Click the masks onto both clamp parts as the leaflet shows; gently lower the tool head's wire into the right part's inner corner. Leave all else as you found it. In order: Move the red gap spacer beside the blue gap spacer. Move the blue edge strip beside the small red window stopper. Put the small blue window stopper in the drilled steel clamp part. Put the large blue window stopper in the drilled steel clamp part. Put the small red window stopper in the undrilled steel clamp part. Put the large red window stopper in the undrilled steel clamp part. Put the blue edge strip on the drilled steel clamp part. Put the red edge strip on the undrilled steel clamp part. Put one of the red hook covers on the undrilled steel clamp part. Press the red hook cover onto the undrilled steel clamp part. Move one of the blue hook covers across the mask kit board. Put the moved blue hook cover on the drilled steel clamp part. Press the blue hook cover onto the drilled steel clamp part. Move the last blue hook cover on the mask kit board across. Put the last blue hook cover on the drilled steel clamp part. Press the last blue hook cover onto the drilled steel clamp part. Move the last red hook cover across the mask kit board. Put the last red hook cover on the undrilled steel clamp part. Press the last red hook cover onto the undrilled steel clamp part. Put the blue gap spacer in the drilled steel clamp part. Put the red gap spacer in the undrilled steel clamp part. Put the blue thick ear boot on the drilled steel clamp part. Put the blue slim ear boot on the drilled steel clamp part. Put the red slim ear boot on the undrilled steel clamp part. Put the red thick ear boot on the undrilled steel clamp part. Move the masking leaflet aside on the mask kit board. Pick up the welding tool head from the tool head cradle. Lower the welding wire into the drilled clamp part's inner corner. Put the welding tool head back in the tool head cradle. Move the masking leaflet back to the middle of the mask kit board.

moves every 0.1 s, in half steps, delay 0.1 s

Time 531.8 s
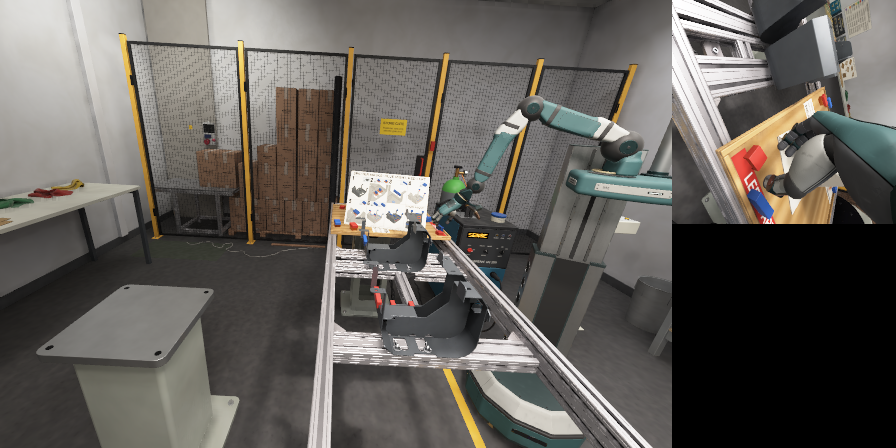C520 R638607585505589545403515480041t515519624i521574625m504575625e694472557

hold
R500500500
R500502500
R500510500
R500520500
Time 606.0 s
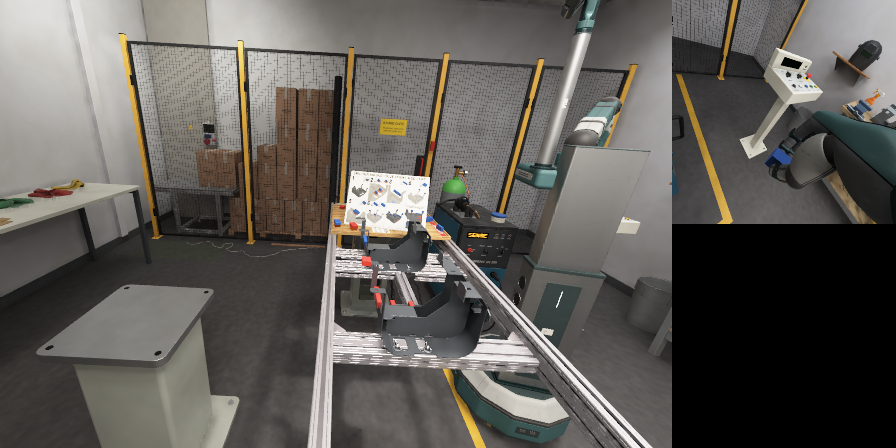C520 R846600646492599514587500549008t515535624i520557625m504558625e819461614

R499498498 B451497568
B447496574
B444496577
R500500500 B443496577
B443496578
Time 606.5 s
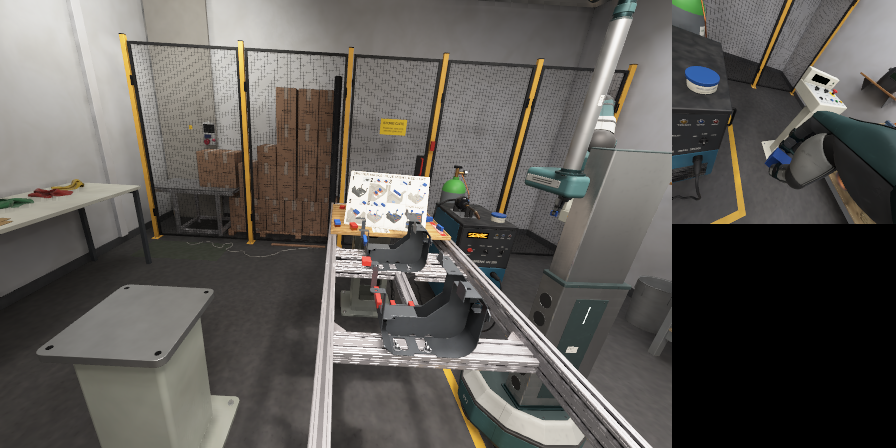C520 R813600636488599511570500572008t515535624i520557625m504558625e795461597

B444496577
B446496574
R500500500 B449496569
B454497562
B461497552
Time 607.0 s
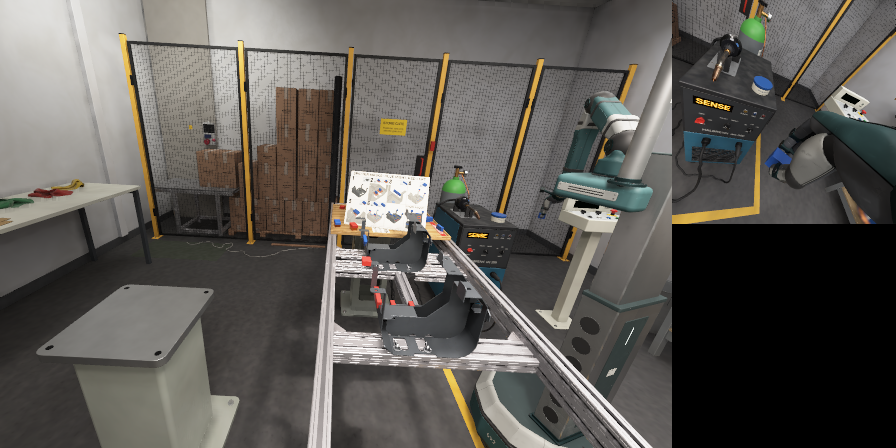C520 R787600620486599508549500587008t515535624i520557625m504558625e781461580

B467498545
R500502502 B474498534
B482499523
R502500502 B491499512
Rt499516495 B499499505
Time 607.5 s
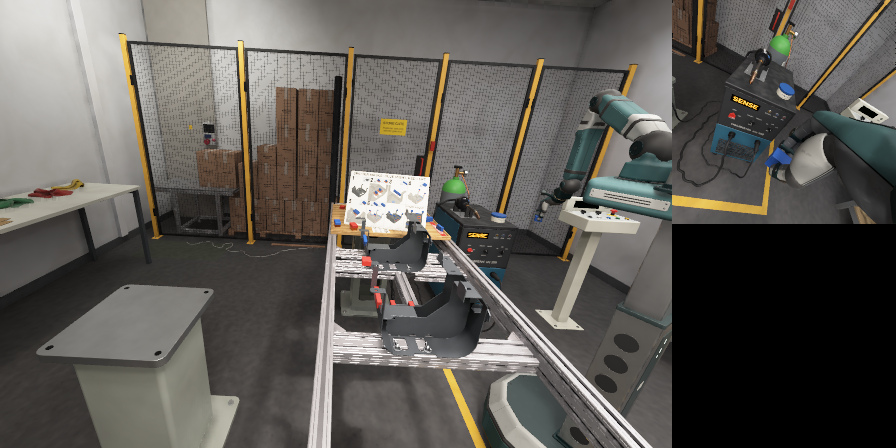C520 R775600607485599506535500594008t515535624i520557625m504558625e775461566

B508499507
B517499514
Rt501517494 B526500523
B534500531
B542501535
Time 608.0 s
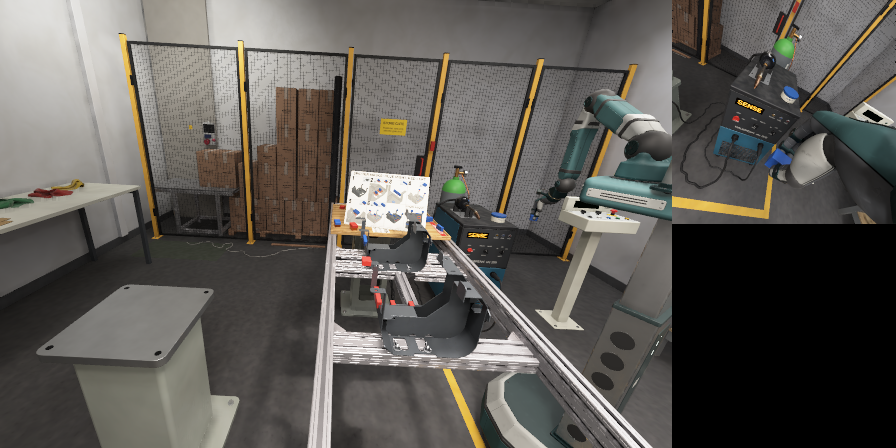C520 R766600614484599505531500595008t514534624i520556625m504558625e765461575

B549502539
B555502543
R498500499 B560503546
B564503550
B568504551
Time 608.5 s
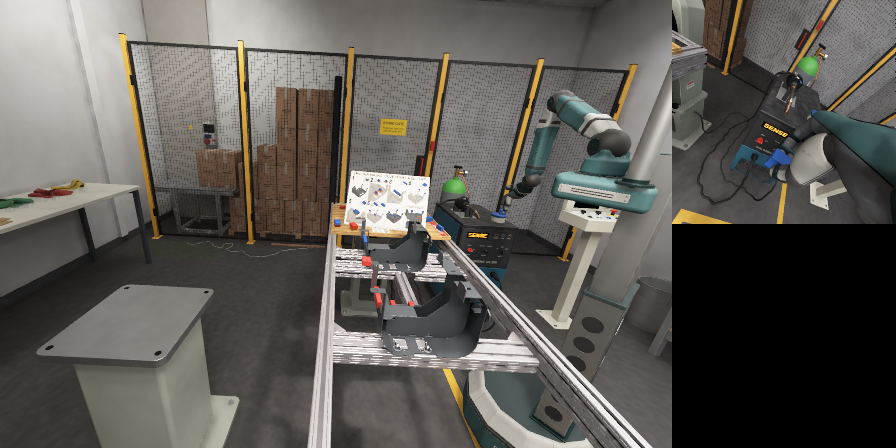C520 R731600636484599503517500599008t514534624i520556625m504558625e735461598

R498500499 B571504552
B571504551
B571504550
B570504550
B568504547
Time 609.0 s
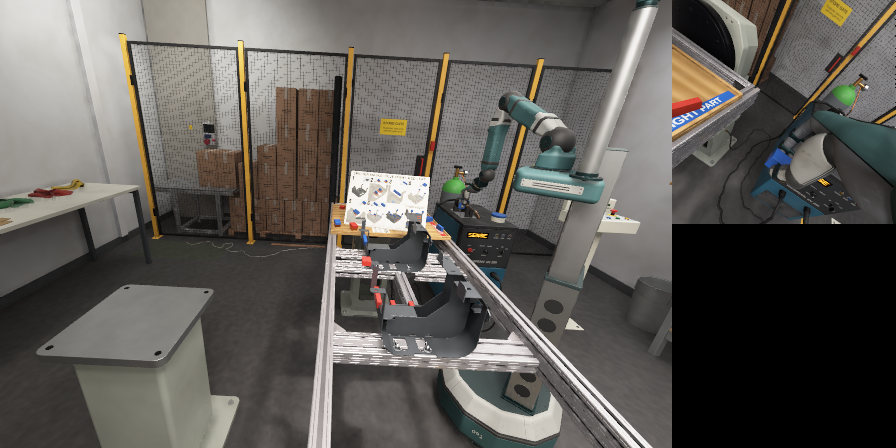C520 R680600656483599500498500600008t514534624i520556625m504558625e691461620

B564504544
B559503540
B553503535
B547502531
R503498500 B541502527
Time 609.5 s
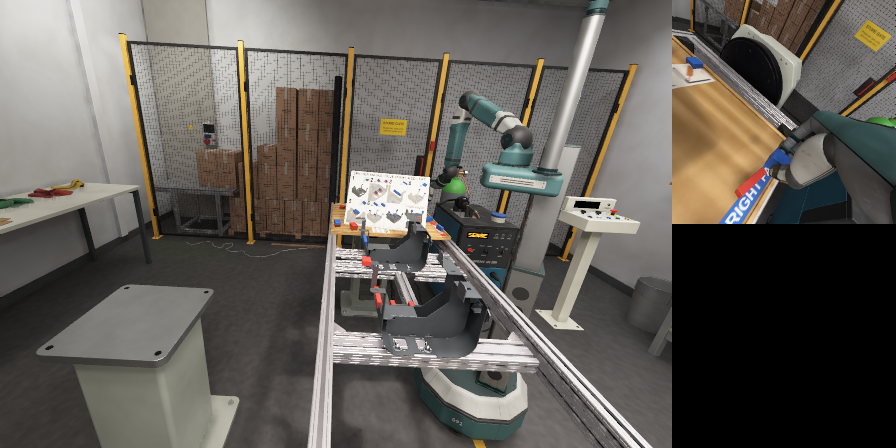C520 R635600666484599497482500598008t514534624i520556625m504558625e653461632

B533502521
B524501515
B515501508
B507501504
hold
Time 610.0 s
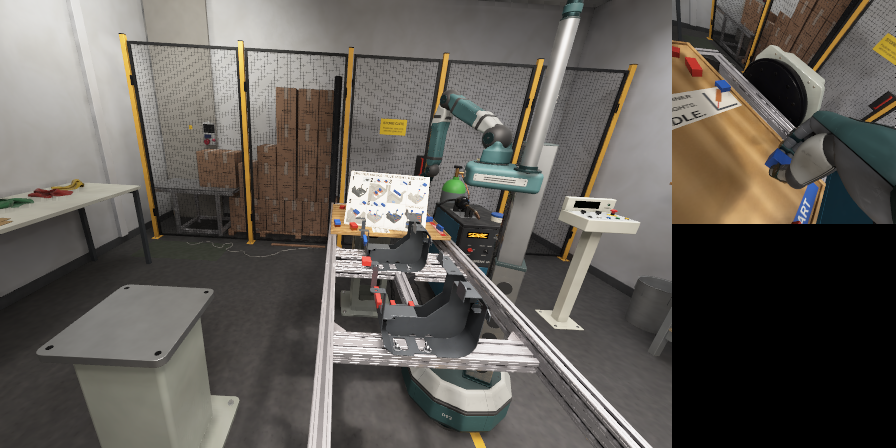C520 R617600669484599496476500597008t514534624i520556625m504558625e640461635

Rt502518494
hold
hold
hold
hold
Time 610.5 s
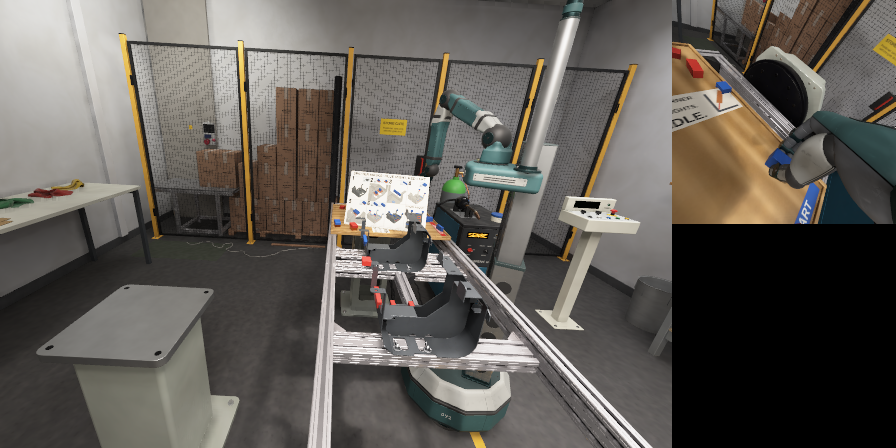C520 R616600669484599496476500597008t515534624i520557625m504558625e639461635

hold
B500500500 E495500
E479501
E455501
E425502
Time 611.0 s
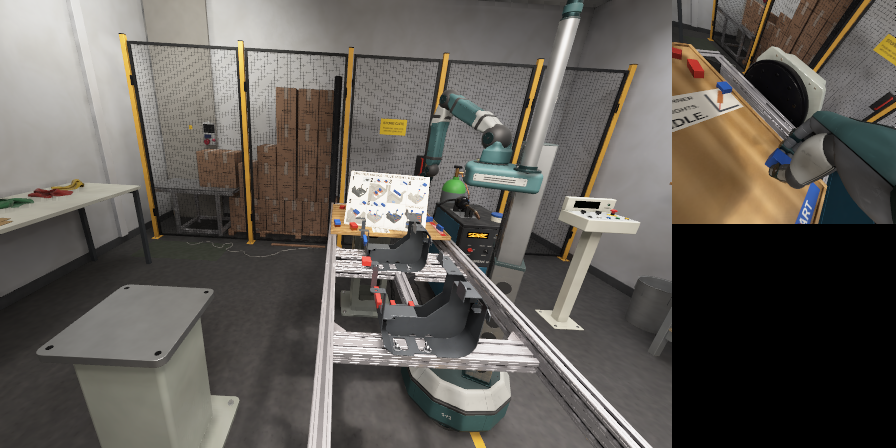C520 R616600669484599496476500597008t515534624i520557625m504558625e639461635

E396502
E371503
E352503
E339503
E332503
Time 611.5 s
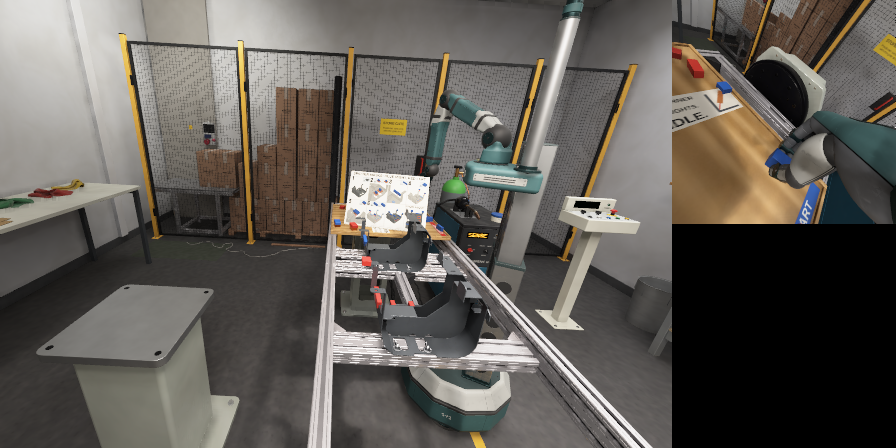C520 R616600669484599496476500597008t515534624i520557625m504558625e639461635

E333503
E342503
E357503
E379503
E406502
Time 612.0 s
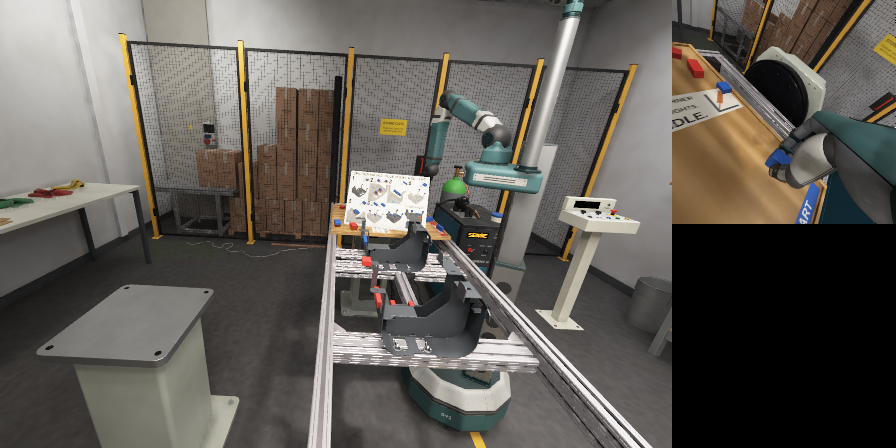C520 R616600669484599496476500597008t515534624i520557625m504558625e639461635

E437501
hold
hold
hold
hold
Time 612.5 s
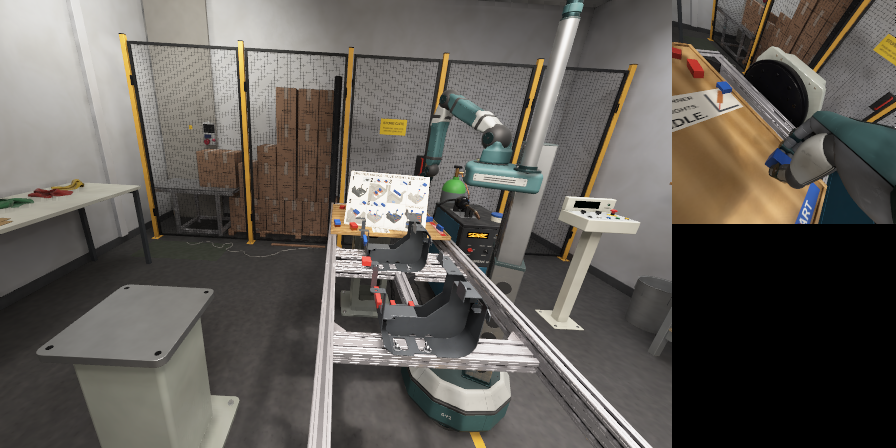C520 R616600669484599496476500597008t515534624i520557625m504558625e639461635

hold
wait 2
R500520500
R498542499
R497556498
R497556498
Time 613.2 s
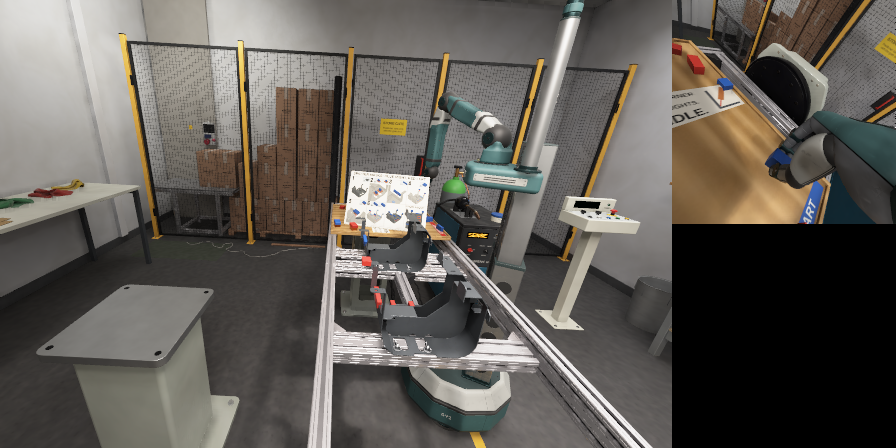C520 R616604669484599496476500597008t515534624i520557625m504558625e638465637

R499546497
R501532498
hold
R500504500
hold
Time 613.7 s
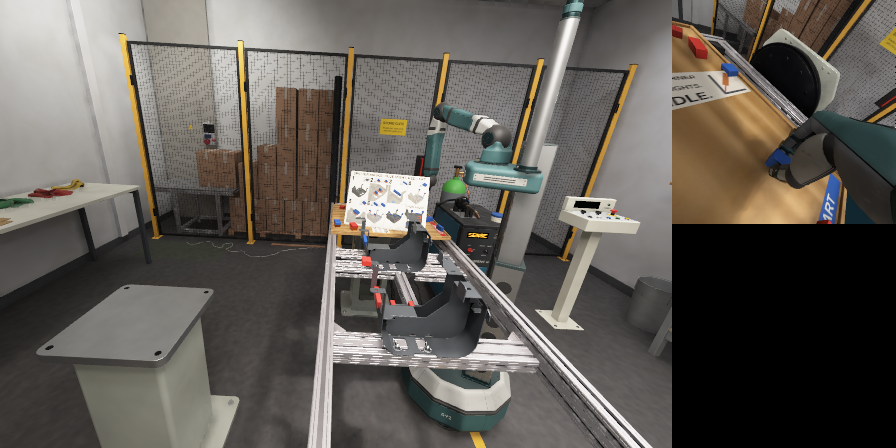C520 R616615668484599496476500597008t515534624i520557625m504558625e636475640

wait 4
R498498499
hold
hold
hold
R499502502500500500500
R499508502
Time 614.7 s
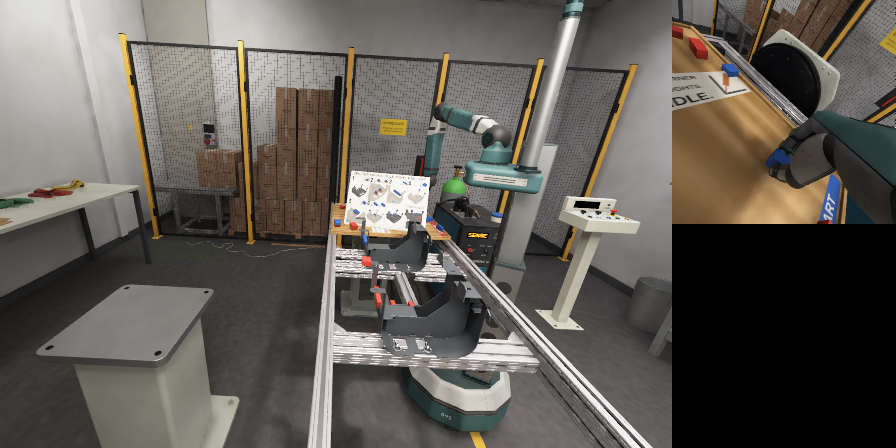C520 R615615668484599496476500597008t515534624i520557625m504558625e636475640

R500512500500502500500
R502510501t503518493
R502508501
R500508500500500500500
R500506500
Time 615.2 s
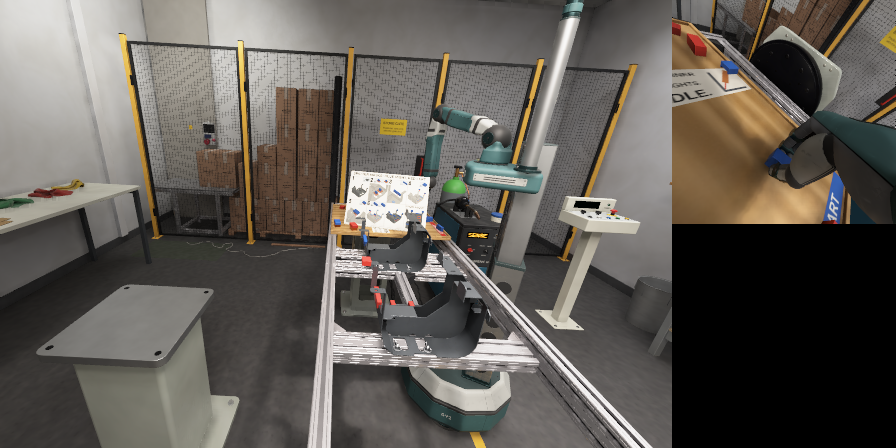C520 R616617668483599496476500597008t516535624i520557625m504558625e636478641

R500506500
R500506500
R500506500
R500500500
hold
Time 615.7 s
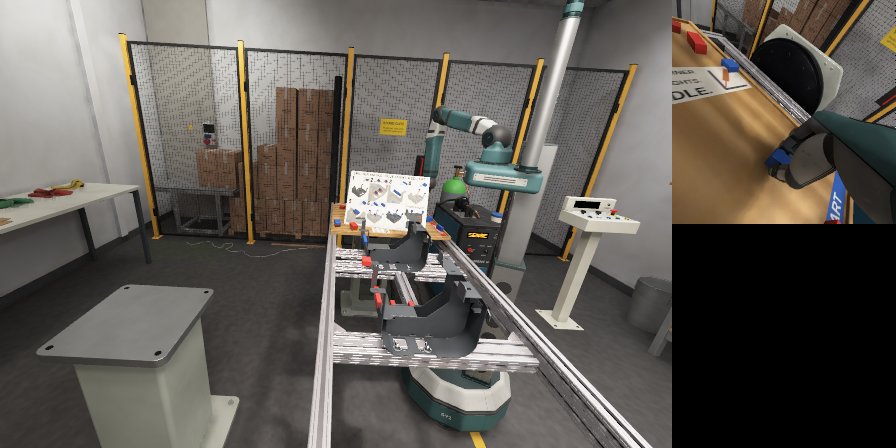C520 R615618668483599496476500597007t516534624i520557625m504557625e636479641

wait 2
Rt501517494
hold
Rt500509497i500495498m500497499
Rt501500500i500500501m500499500
Rt500498500i500502500m500502500
Rt500496500i500504500m500504500
Rt500490500i500512500m500511500
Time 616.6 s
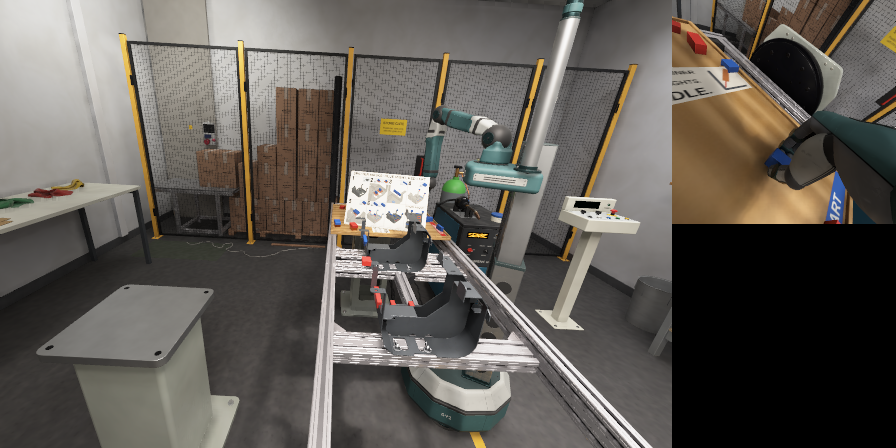C520 R615618668483599496476500597010t516532624i520558626m504558625e636479641

Rt499482500i500521500m500516500
Rt499487500i501516500m500516500
Rt499493500i501508500m500509500
Rt500499500
hold
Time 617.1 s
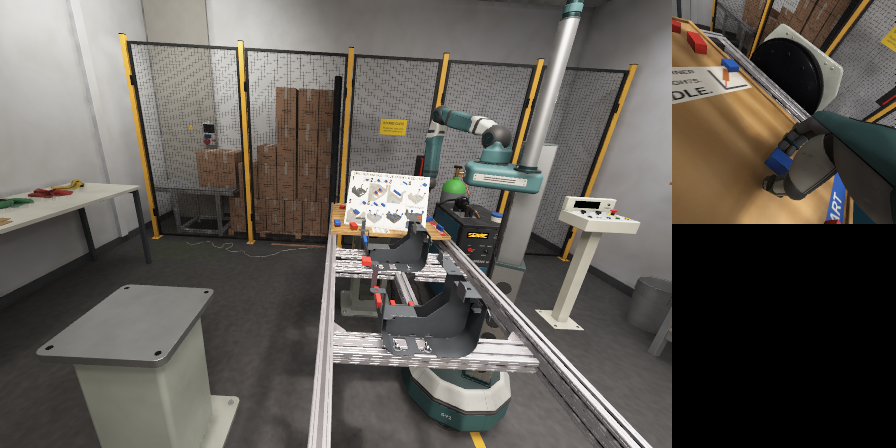C520 R615618668483599496476500597045t515517624i521577625m504576625e636479641

R499496502
R499492504
R498490506500502500500
R498490506
R499492504
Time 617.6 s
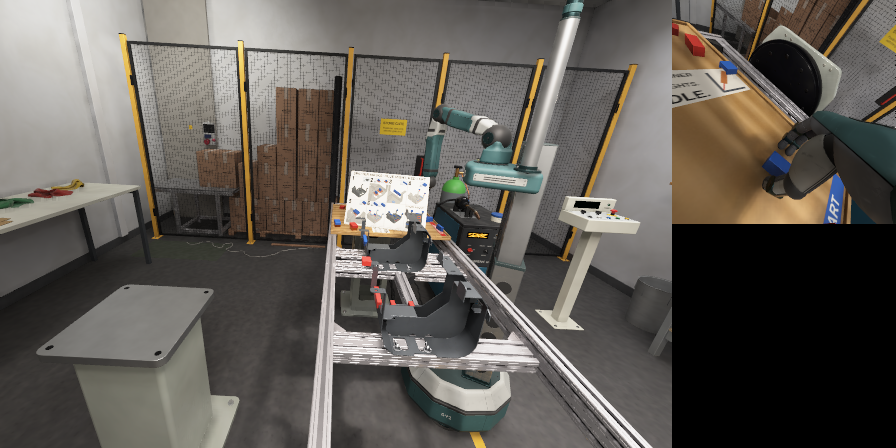C520 R615616669483598496477500597044t515517624i521577625m504576625e636477641

hold
hold
hold
R497496508
R496494514500502500500
R496492517
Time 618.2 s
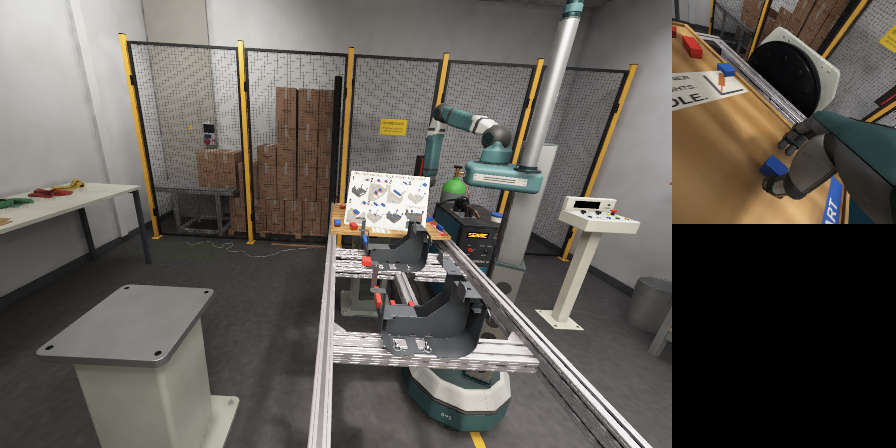C520 R615615671483598496477500597044t515517624i521577625m504576625e636476641

R497492515500502500500
R497494515
R498496518
R498496518500502500500
R497498515
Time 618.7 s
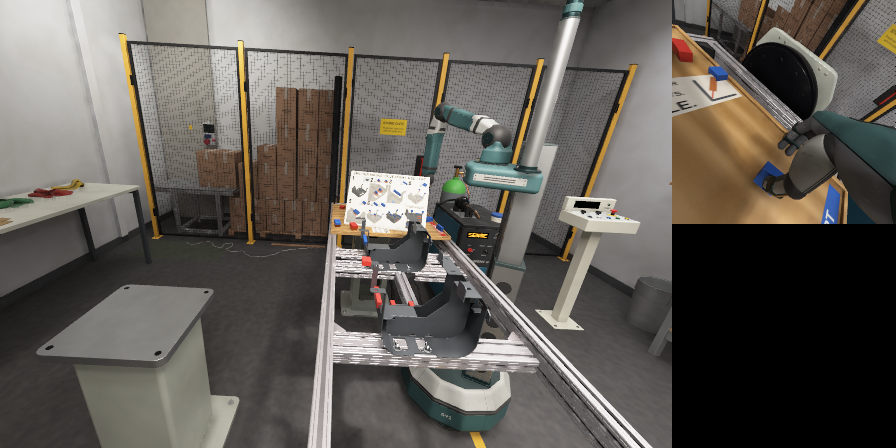C520 R614614676483598496479500598044t515517624i521577625m504576625e637475641

R501496503
R504492491
R504488483
R503490485
R501494491
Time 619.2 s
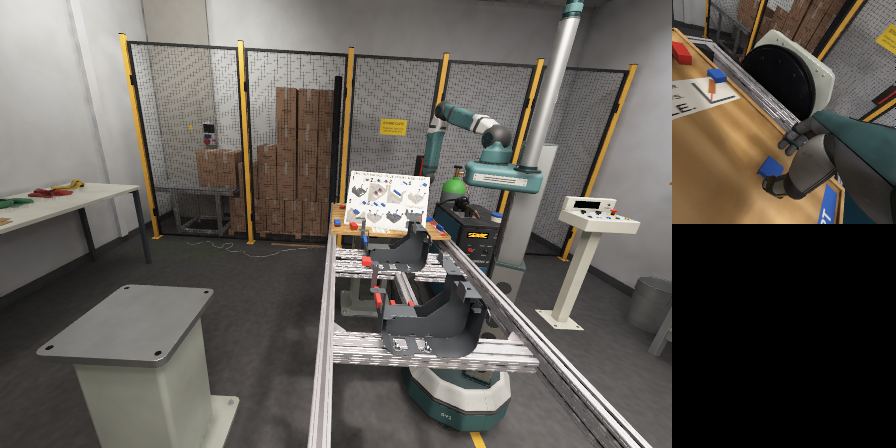C520 R615612674482598496479500598044t515517624i521577625m504576625e638473640

hold
hold
hold
R502506501501504503500
R503514502500510507500
R504522505499512509500
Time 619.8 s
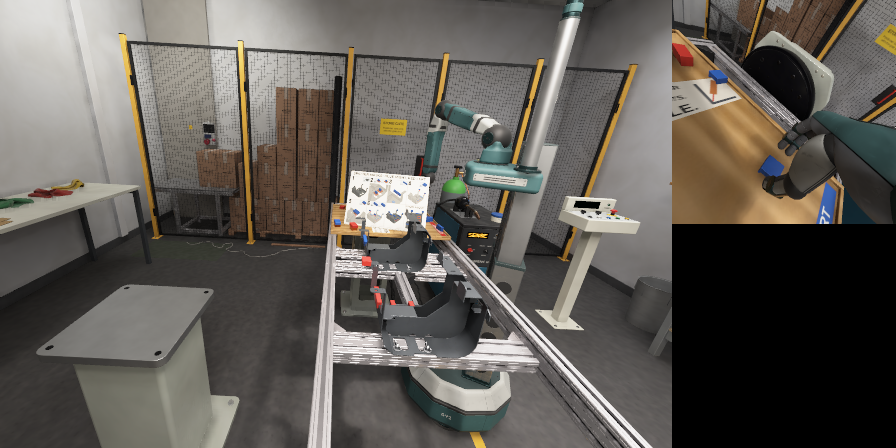C520 R615612674482598496480500598044t515517624i521577625m504576625e638473640

R502526504498510506500
R502524501
R500516500
R501508498
hold
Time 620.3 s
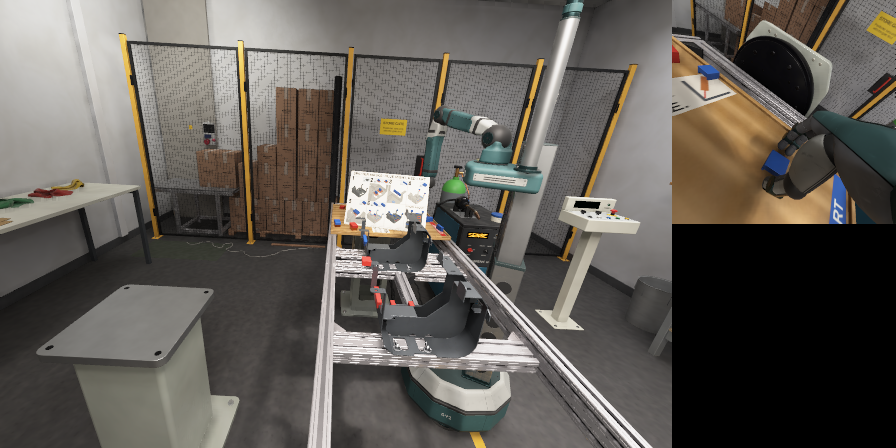C520 R615618674477597497486500599044t515517624i521577625m504576625e637480642

hold
Rt500505500i500495500m500495500
hold
Rt500505500i500495500m500495500
Rt500504500i500495500m500495500
Rt500504500i500495500m500495500
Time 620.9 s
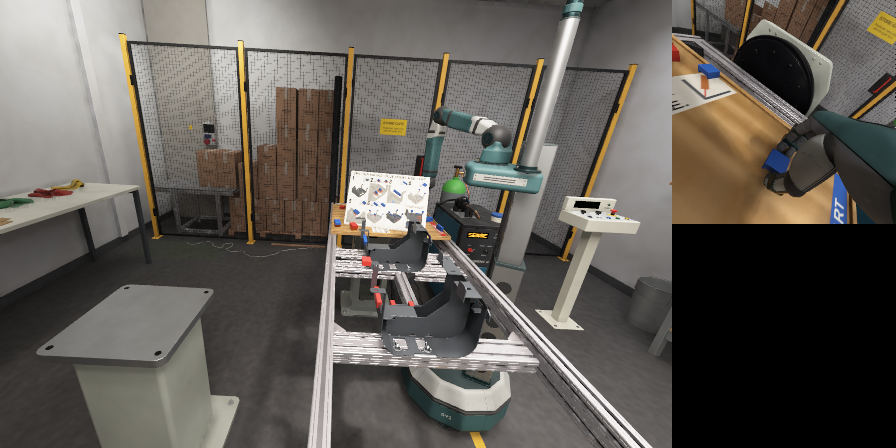C520 R615618674477597497486500599035t515521624i521572625m504572625e637480642

Rt500504500i500495500m500495500
Rt500504500i500494500m500495500
Rt500504500i500494500m500495500
Rt500501500i500499500m500499500
Rt500508498i500496498m500499499
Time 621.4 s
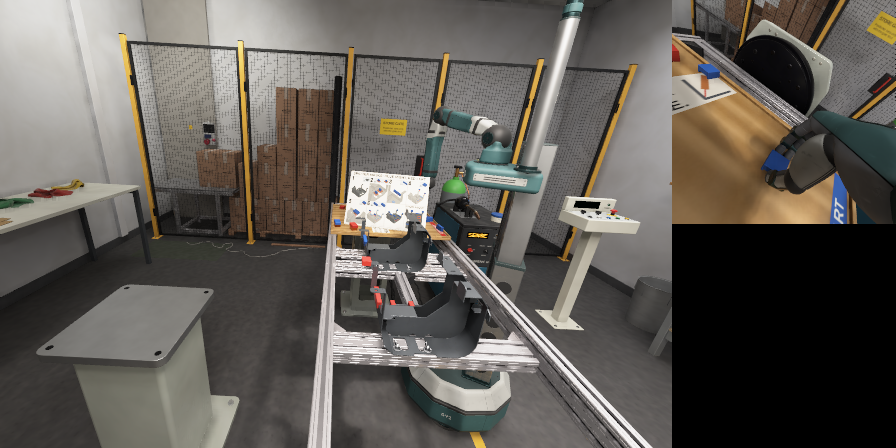C520 R615618674477597497486500599025t515525625i521565626m504565625e637479642

Rt501516496i499491497m500497498
Rt502520494i499488496m500494498
R500486500
R500458500t502519495i500487496m500493498
R500424500i500486496
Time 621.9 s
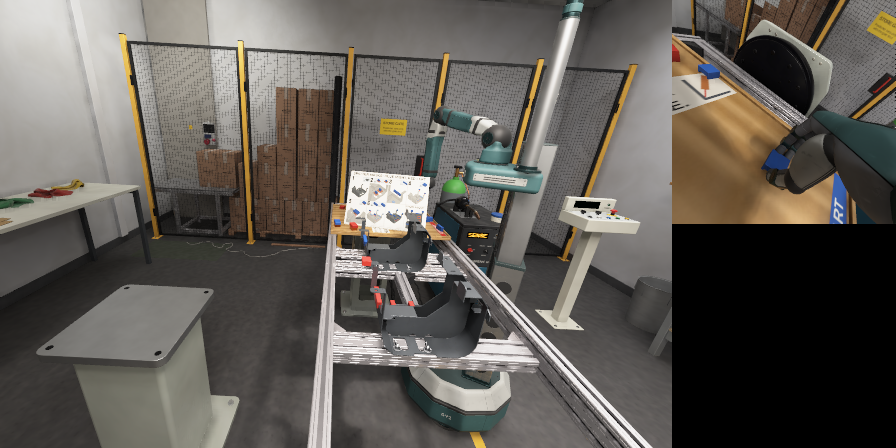C520 R615616674477597497486500599023t515527624i521565625m504565625e638476641

R500396500
R500380500i499487496
R500376500500500500500
R498376499
R498376499
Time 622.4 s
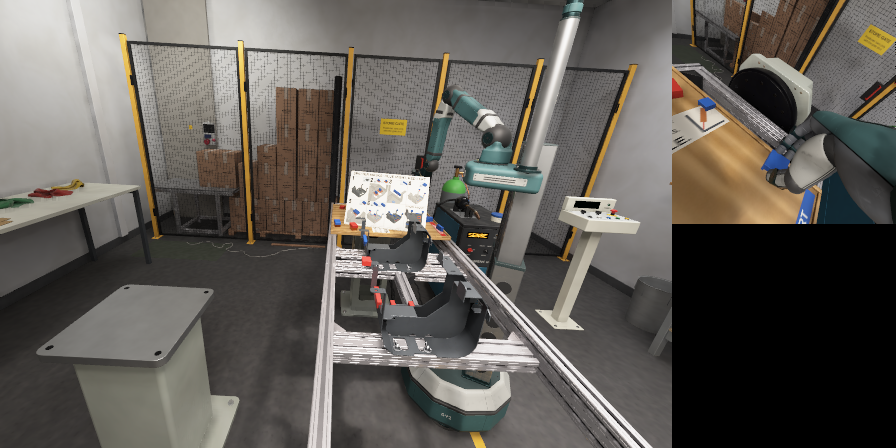C520 R615590675477597497486499599023t515527624i521564625m504565625e643453631

R497376498
R497376498
R478386490500494500500
R447404475500486500500
R419434459498478499500
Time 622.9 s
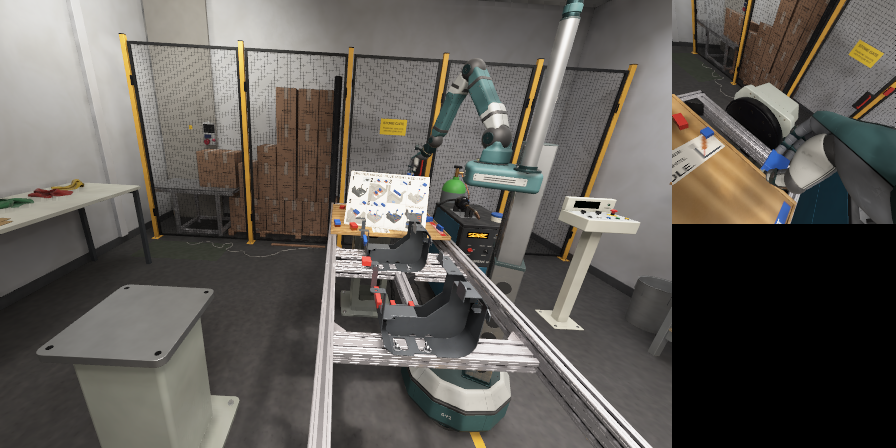C520 R612554673477597497483499599023t515527624i521565625m504565625e653428604

R400468449498474499500
R390490442500472500500
R388498434500470500500
R390500426500470500500
R396500418500472500500
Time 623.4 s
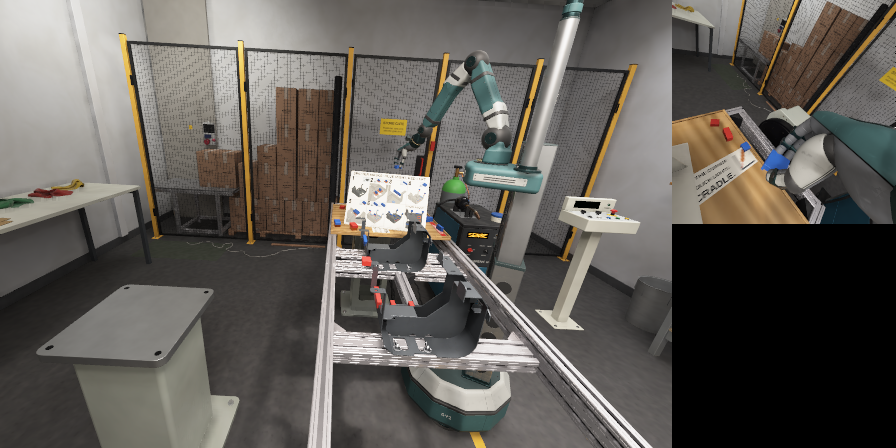C520 R589548660479597492462500592023t515527624i521565625m504565625e647427598

R399502413499472502500
R403502411500472500500
R407502404500470500500
R411500399500472500500
R418500394499472502500
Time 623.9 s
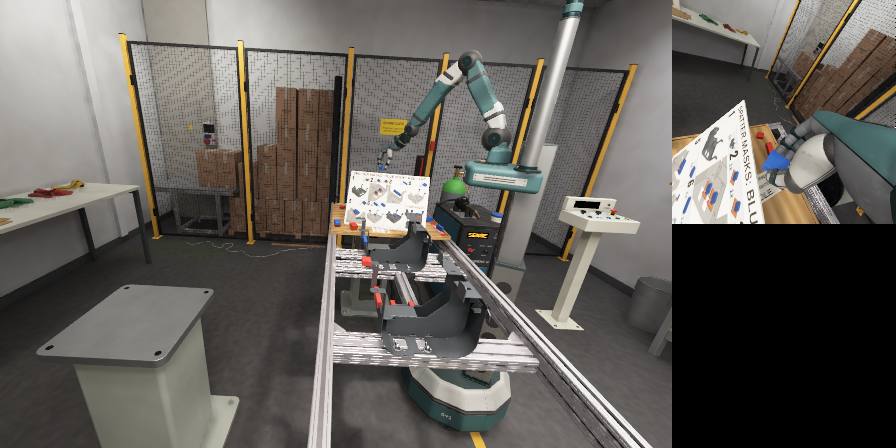C520 R562548636483598486436500577023t515527624i521565625m504565625e636429591

R426502390499472502500
R431502386500472500500
R435502384500472500500
R442502381499472502500
R448502378499474502500
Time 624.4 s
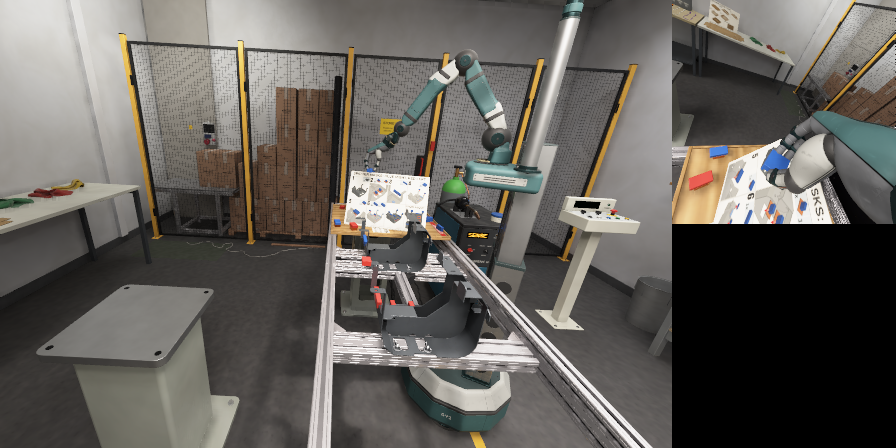C520 R545548611487598483420500560023t515527624i521565625m504565625e630430584

R455502375500474500500
R461502372500472500500t501519494
R467500371500474500500
R472500370499474502500
R477502370499474502500
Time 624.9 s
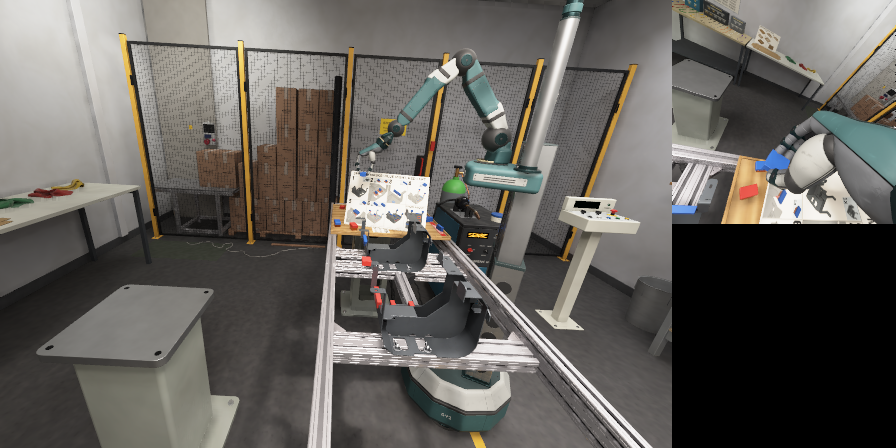C520 R533548576492598480407500537023t515527624i521565625m504565625e624432572

R485502369500474500500
R492502369500474500500
R501502367500474500500
R504508369499476502500
R506522373499476502500
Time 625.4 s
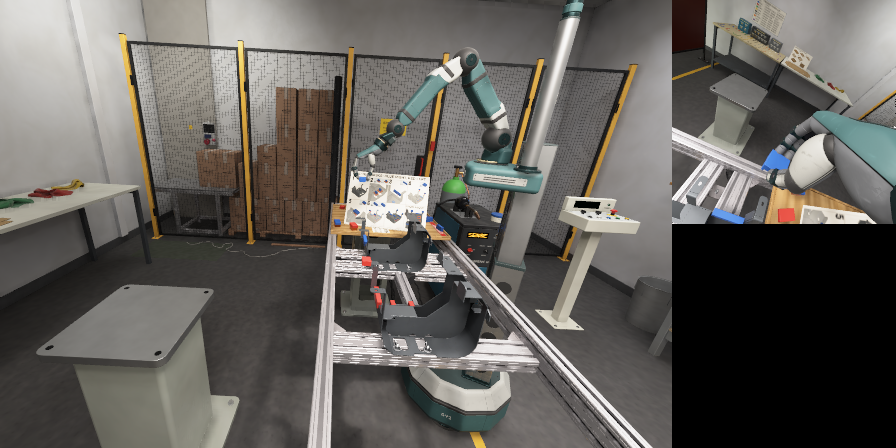C520 R531548542497598480401500513023t515527624i521565625m504565625e622434560

R505550393500480500500
R503586426500486500500
R503614459
R502624482
R502618494499500502500
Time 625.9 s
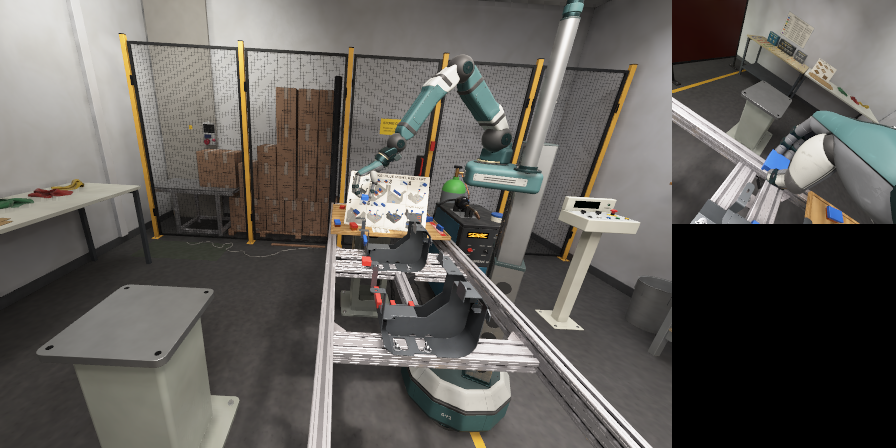C520 R532568523500598480400500500023t515527624i521565625m504565625e609448550

R501600498
R502578501
R501552503
R501530503
hold
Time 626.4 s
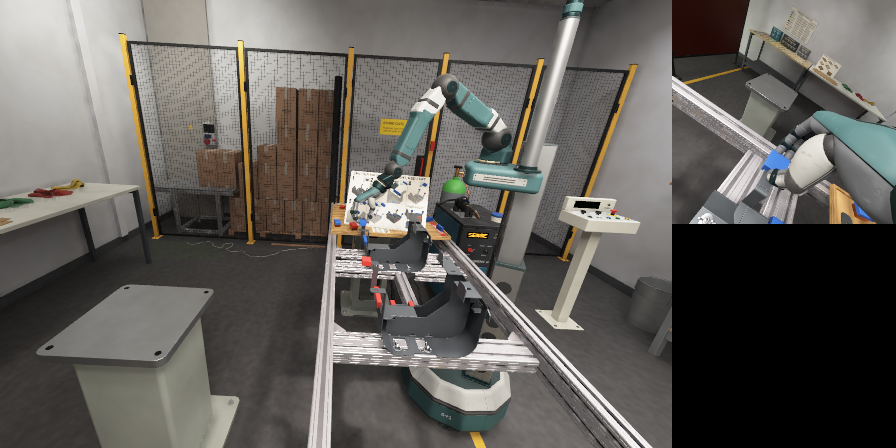C520 R532589522500598479400500500023t515527624i521565625m504565625e601461548

hold
R502500501
hold
R499502502
R498506503501500498500
R498510503
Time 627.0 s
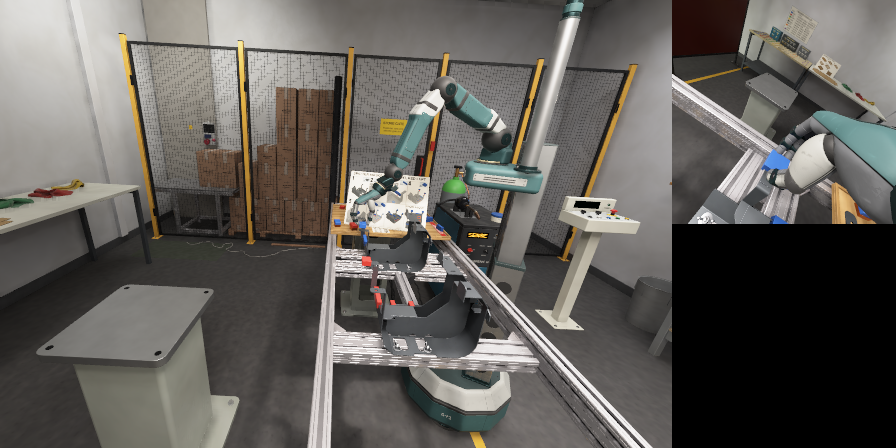C520 R532590522500598479400500500023t515527624i521565625m504565625e600462548

R499510502
R499510502
R499508502
R502508501
R502506501
